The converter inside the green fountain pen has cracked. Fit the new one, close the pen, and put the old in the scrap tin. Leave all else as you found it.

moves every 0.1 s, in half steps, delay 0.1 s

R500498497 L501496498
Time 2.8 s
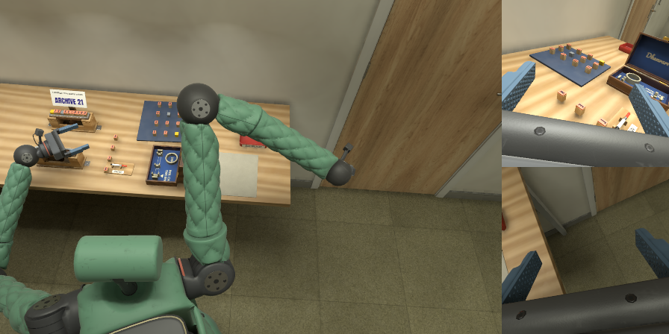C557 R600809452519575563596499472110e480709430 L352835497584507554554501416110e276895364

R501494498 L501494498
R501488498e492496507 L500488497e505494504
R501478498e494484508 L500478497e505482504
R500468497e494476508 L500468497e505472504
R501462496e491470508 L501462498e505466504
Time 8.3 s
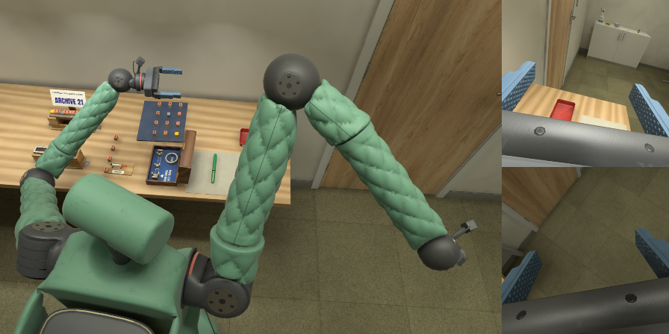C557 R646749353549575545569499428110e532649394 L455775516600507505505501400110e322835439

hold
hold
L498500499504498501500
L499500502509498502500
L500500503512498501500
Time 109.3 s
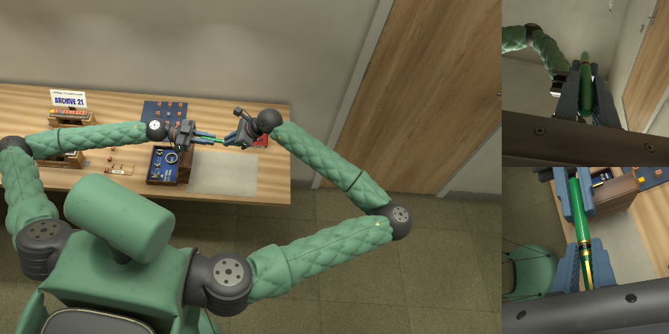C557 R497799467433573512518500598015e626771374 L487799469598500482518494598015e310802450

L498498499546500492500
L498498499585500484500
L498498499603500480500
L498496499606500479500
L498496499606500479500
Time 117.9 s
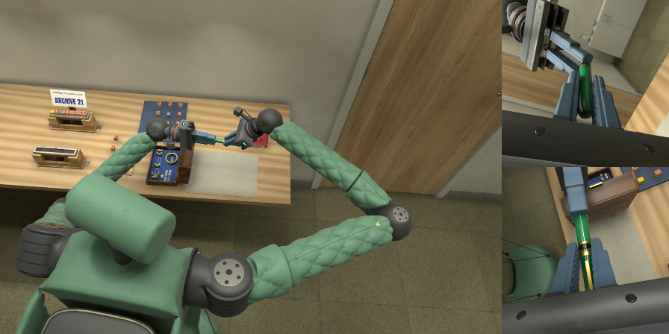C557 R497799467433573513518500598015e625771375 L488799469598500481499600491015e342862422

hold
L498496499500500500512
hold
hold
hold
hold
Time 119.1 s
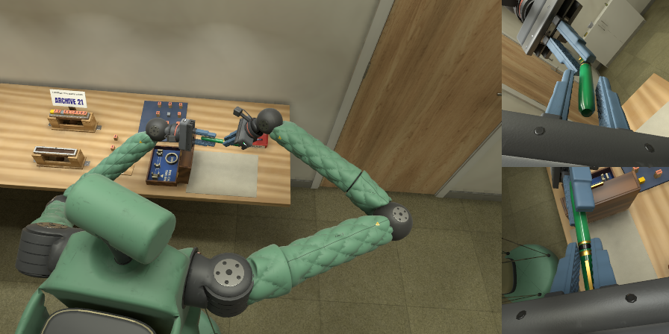C557 R497799467433573512518500598015e625771375 L488799469598500481490586451027e339859424

L497496498394500518500
L497496498394500518500
L497496498393500519500
L497498498393502519500
L498498499393502519500
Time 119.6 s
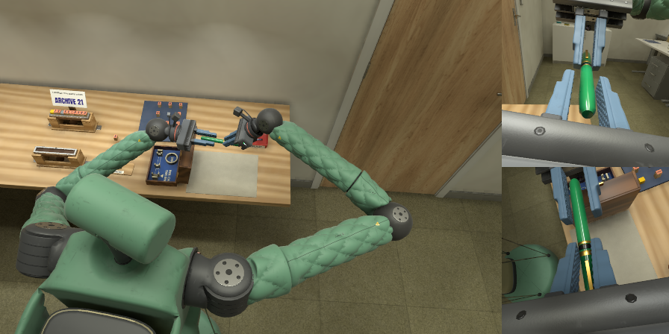C557 R497799467433573512518500598015e625771375 L488799469598499482482500402027e331851429

L498498499393500519500
L497496498393500519500
L497496498396500519500
L497496498396500519500
L497496498393500519500e476440532
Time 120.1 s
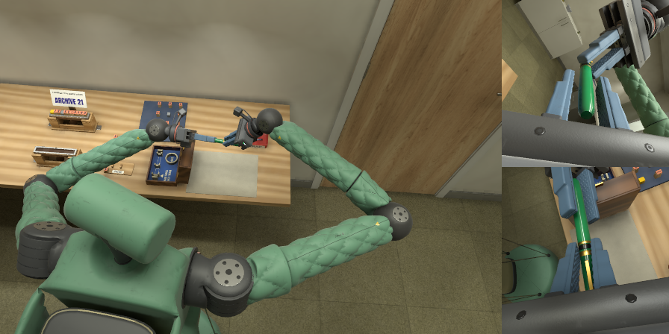C557 R497799467433573512518500598015e625771375 L488799469598499482490414450027e323839435

L498498499393502519500
L498498499396502519500
L497496498394500521500
L497496498394500521500
L497496498394502521500
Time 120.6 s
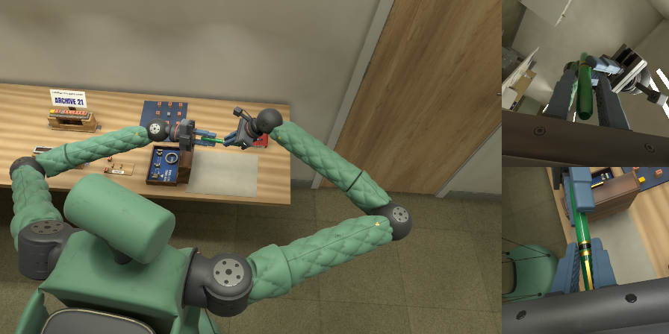C557 R497799467433573512518500598015e625771374 L488799469598499483508413548027e315821444

L497498498394502521500
L497498498396500519500
L497498498416500515500
L497496498462500507500
hold
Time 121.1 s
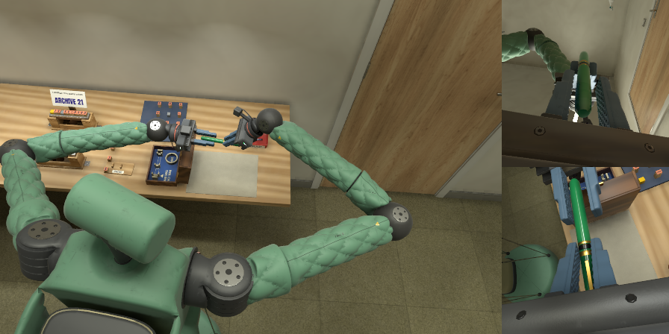C557 R497799467433573512518500598015e626771374 L488799469598500482518490598027e311805450

hold
L500498497503500500473
hold
hold
hold
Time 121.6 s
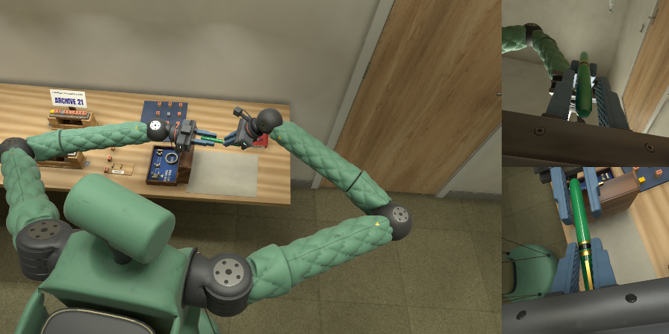C557 R497799467433573512518500598015e626771374 L488799469598500482518494598017e311804450

L497496500500500500500
hold
L498496499524500495500
L498496499568500486500
L498496499597498481500e517572478
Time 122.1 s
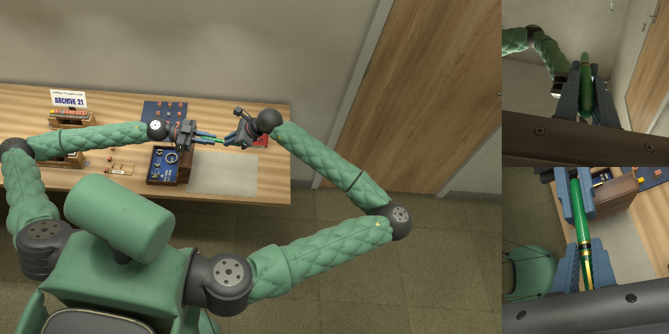C557 R497799467433573513518500598015e626771374 L488799469598500481518487597015e312805450

L497498500606498479500
L497498500607498481500
L498496499604498481500
L498496499606500479500
L498498499608500479500
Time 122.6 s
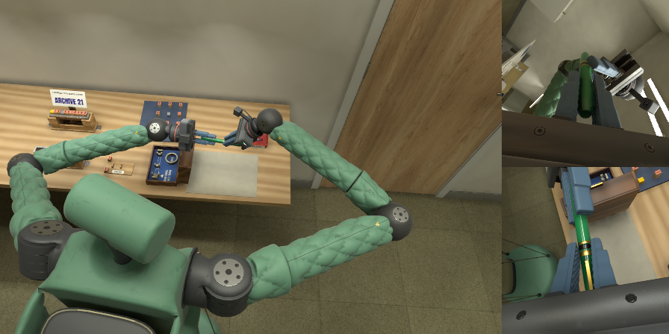C557 R497799467433573513518500598015e626771374 L488799469598500482508410542015e315821444

L498498499606498479500
L498496499606498479500
L498496499604500481500
L498498499604500481500
L498498499606500479500
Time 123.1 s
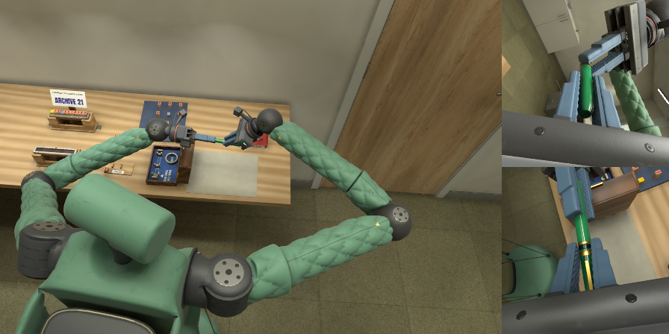C557 R497799467433573513518500598015e626771374 L488799469598500482489418444015e323839436

L498498499604498478500
L498496499606498479500
L498496499606498482500
L498496499604500481500
L498498499606500479500
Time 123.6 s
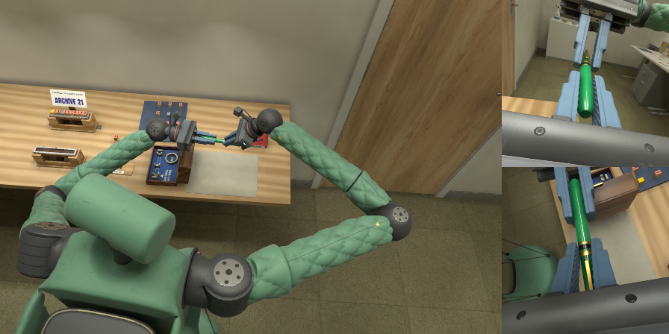C557 R497799467433573513518500598015e626771374 L488799469598499481481507402015e332852429

L498498499606498479500
L497498500607498481500
L498496499609498482500
L500496500604498481500
L498496499581500486500
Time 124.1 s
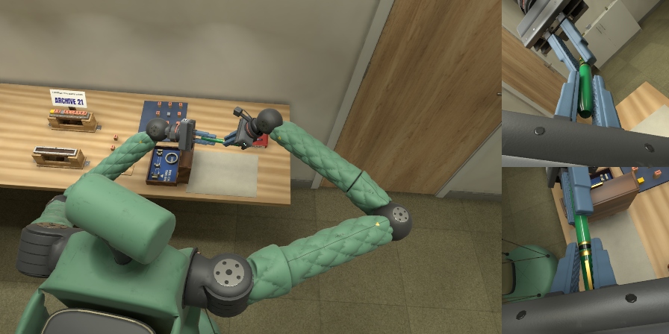C557 R497799467433573513518499598015e625771375 L488799469598500481492590456015e340861423

L497498500540500493500
hold
hold
L498494499
L497496498500500500500
hold
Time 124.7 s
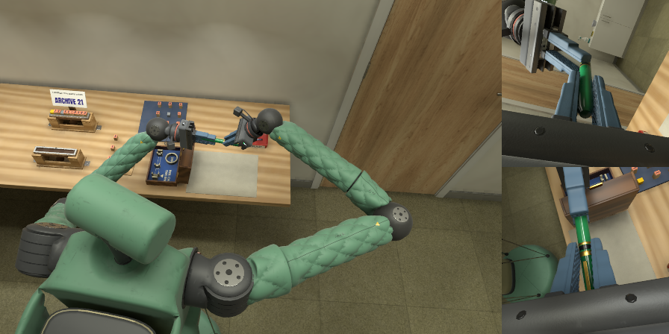C557 R497799467433573513518499598014e625771375 L488799469598500480498600492015e343863422

hold
L498496499
L498496499500500500521
hold
hold
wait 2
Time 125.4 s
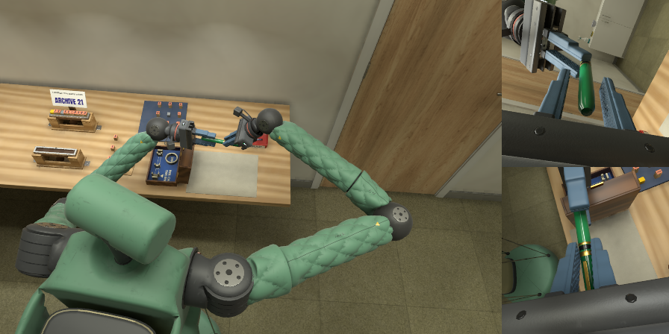C557 R497799467433573512518500598014e625771375 L488799469598500480498600492036e342862422

L491496498
L480496503498498499500
L458496506
L433496510
L419498511494498505500
R497498498500502500500 L419502511483496512500
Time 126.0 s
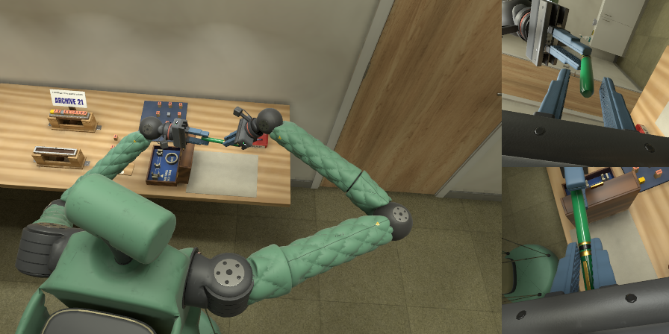C557 R497799467433573512518500598014e625771375 L480799471598500481498600492036e336862419

R496514499498512496500 L417506510462490524500
R493538502494524491500 L412514511440482537500
R488562506491540486500 L407516510428474543500
R482584507489556482500 L406516509426468542500
R481594508492564484500 L407516510430462537500
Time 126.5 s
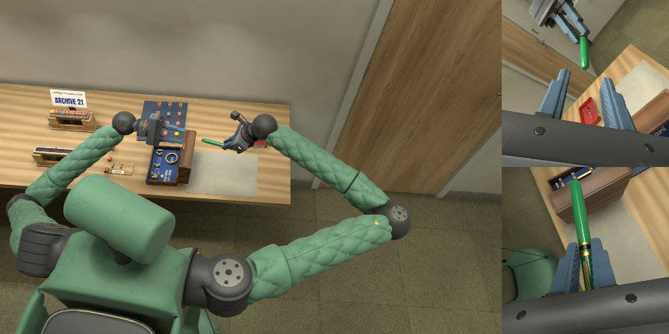C557 R496807468441578520535503593014e625771376 L456802475597520490477583450036e307844418

R481596508497568488500 L409516511430456533500
R484596508500568490500e468544549 L412514511436452529500
R486600509505572494500 L409514511435446526500
R483600510510574497500 L406516512438438523500
R483598510516572502500 L404514511441432518500
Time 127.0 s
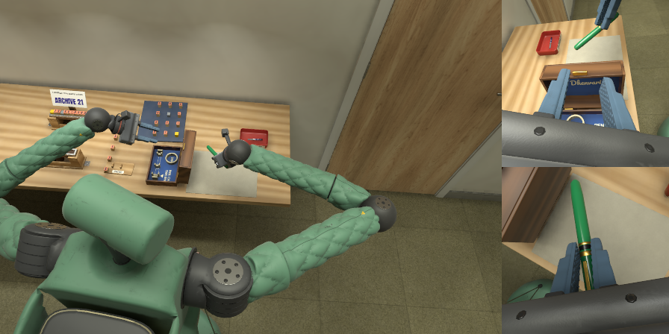C557 R491834471471584547584499554014e618782386 L431807478587548508494528404036e280818411

R484598508521572506500e440616537 L399514511442424514500
R487580508519556504500 L400514513446420509500
R490564507516538505500 L400512513452416504500
R493548510510522503500 L404510511460418500500
R496534512504510501500 L410508510468422496500
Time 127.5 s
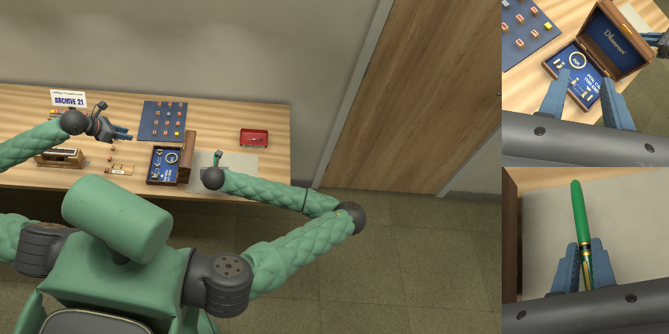C557 R487858474500574567600499500014e605808394 L403812482565568533560480423036e263795397

R498528516 L431506508476438495500
R495528516e486510512 L459504504486462495500
R495526516 L483500502495482496500
R496522515 L496498499
R498516509
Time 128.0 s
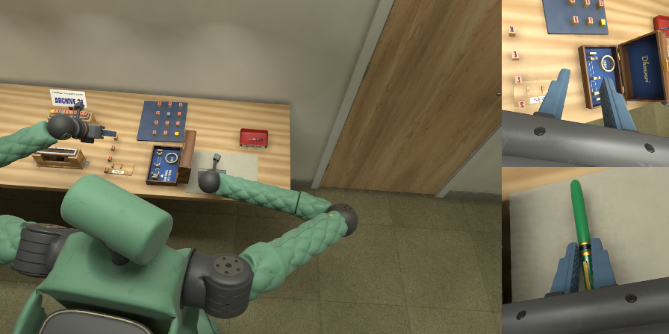C557 R485867479503573568600500496014e600814396 L387814485549574547587466464036e256783388

R499506502
R500500500
hold
hold
hold
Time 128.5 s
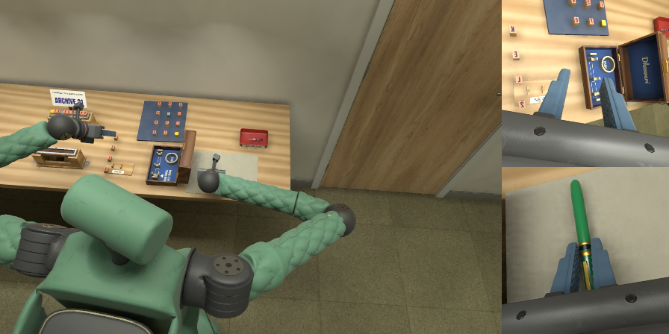C557 R484870480503573568600500496014e599815397 L387814485548574547587466464036e256783388

hold
hold
L505496496
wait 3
R501500498500500500526
hold
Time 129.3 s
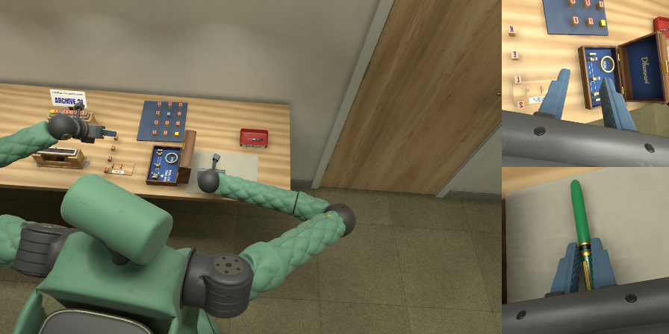C557 R484870480503573568600500496014e599815397 L387814485549574547587466464036e257784388

hold
hold
hold
hold
R502492494
R504484491
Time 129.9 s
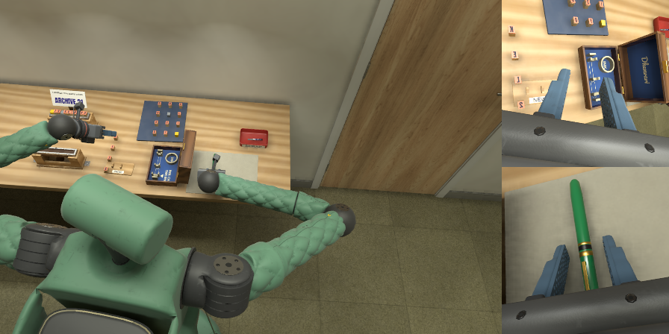C557 R484870480503573568600500496040e599815397 L387814485549574547587466464036e257784388

R508466483
R512442471e518474496
R516422462e525462494
R518418456e527460490
R517420458e524464491
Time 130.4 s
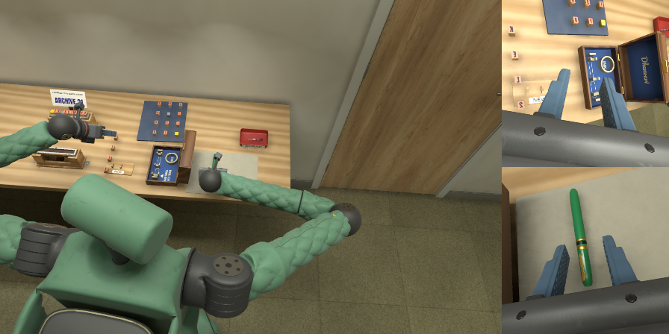C557 R487859475503573568600500496040e603810395 L387814485549574547587466464036e257783388

R516430465e520468493
R512450477
R505472486
R502486491
hold
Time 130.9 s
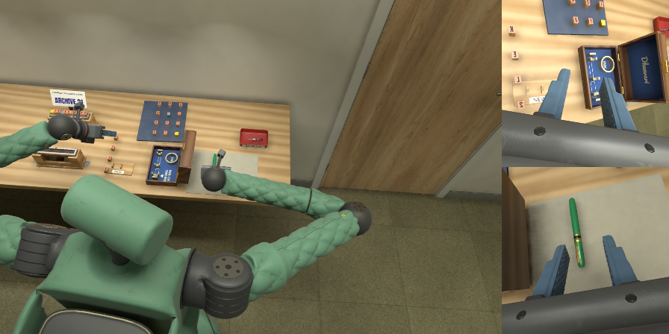C557 R490843467503573568600500496040e608803392 L387814485549574547587466464036e257784388

hold
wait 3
R504498498
hold
hold
R501498498
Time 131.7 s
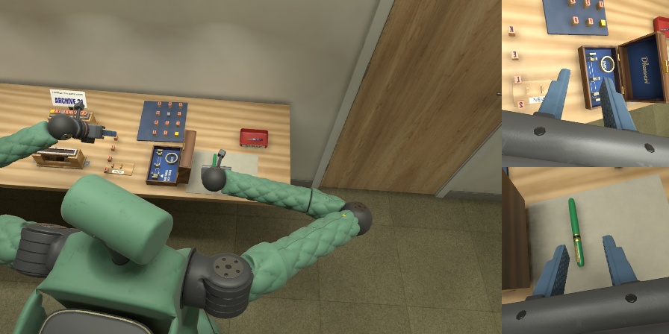C557 R490842467503573568600500496040e609802392 L387814485549574547587466464036e257784388

hold
hold
hold
hold
hold
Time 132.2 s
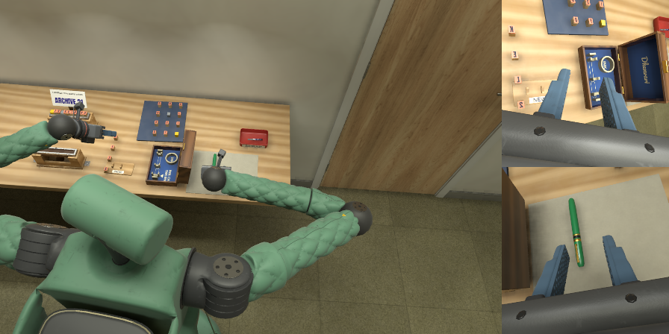C557 R490843467503573568600500496040e609802392 L387814485549574547587466464036e257784388

hold
hold
hold
hold
hold
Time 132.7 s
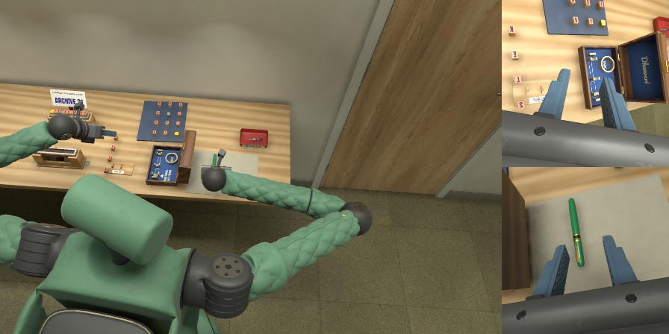C557 R490843467503573568600500496040e609802392 L387814485549574547587466464036e257784388

done
